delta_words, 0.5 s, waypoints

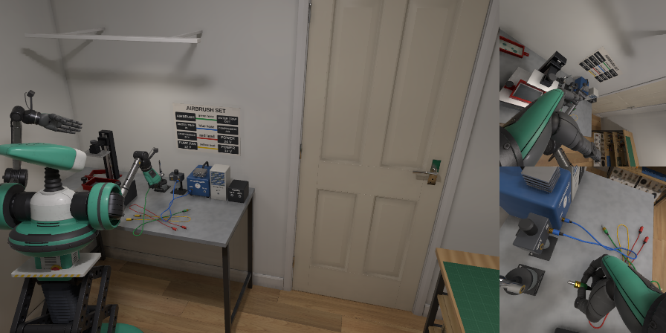R -544 989 1868, -32 84 45, 80 49 -36, 2, tips 18 34 107, 19 56 108, 6 45 63, -10 43 57, -22 41 51. L -824 549 1649, 96 15 -24, -15 -43 -89, 96, tips 15 12 123, 21 -106 124, 4 -106 125, -13 -107 122, -28 -104 102. Base. Camera 1097, 0 42 91, 100 0 0

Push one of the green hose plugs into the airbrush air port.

R left 25 down 10 away 42 tipaway 3 ccw 2 tipleft 3 close 2t501510495i502490494m500500499r500500499l501499501 L right 1i500500500m500500500 B500500500
